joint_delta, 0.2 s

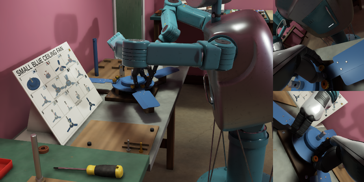R joints 127 34 -106 139 56 -74 92, 465 -64 77, 0 0 -100, 93 36 0, 18, tips 8 31 123, 24 64 125, 6 64 124. L joints 117 28 -99 95 132 -75 -81, 467 56 76, 0 -1 -100, 78 63 -1, 30, tips 13 -21 124, 24 -66 125, 6 -66 125. Torso joints 97. Base. Camera 146 1512 616, 22 -91 -36, -97 -23 -2

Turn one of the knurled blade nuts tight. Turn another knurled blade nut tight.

R500500500500500500500502t502498500i500501500m500500500 L501500499501499501501496t500495500i500500500m500500500 B500500500
